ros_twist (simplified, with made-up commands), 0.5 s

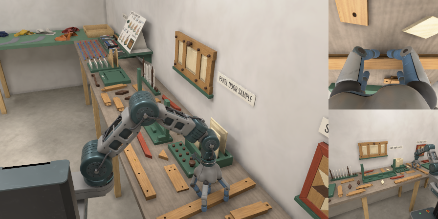R 12 -592 30, -10 -3 -99, -47 -88 8, 84, tips 0 -26 158, 26 0 157, 0 77 157, -77 0 157. Base. Camera -749 -236 888, 85 -19 -49, -21 -98 2

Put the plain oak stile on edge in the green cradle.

twist: {linear: {x: 0.000, y: 0.000, z: -0.016}, angular: {x: 0.00, y: 0.00, z: 0.00}}
gripper: {position: 0.082}
thumb: {thumb_x: 0.000, thumb_y: 0.000, thumb_z: 0.000}
index: {index_x: -0.009, index_y: 0.000, index_z: 0.001}
middle: {middle_x: 0.000, middle_y: -0.010, middle_z: 0.000}
ring: {ring_x: 0.010, ring_y: 0.000, ring_z: 0.000}
cmd_vel: {linear: {x: 0.000, y: 0.000}, angular: {z: 0.000}}
